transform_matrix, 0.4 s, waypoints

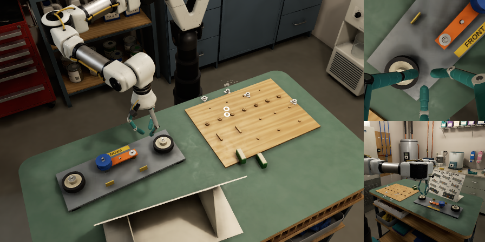R 466 -403 111, 0 0 -100, -97 -25 0, 24, tips 0 -18 199, 16 9 199, -16 9 199. Base. Camera 1289 -651 1066, -62 29 -73, 45 89 -2
matrix: 0.251 -0.968 0.003 0.466 -0.968 -0.251 -0.004 -0.403 0.005 -0.002 -1.000 0.111; gripper: 0.024; thumb: 0.000 -0.018 0.199; index: 0.016 0.009 0.199; middle: -0.016 0.009 0.199
base: 0.000 0.000 0.000

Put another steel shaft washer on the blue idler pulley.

matrix: 0.319 -0.948 0.004 0.445 -0.948 -0.319 0.002 -0.236 -0.001 -0.004 -1.000 0.111; thumb: 0.000 -0.019 0.199
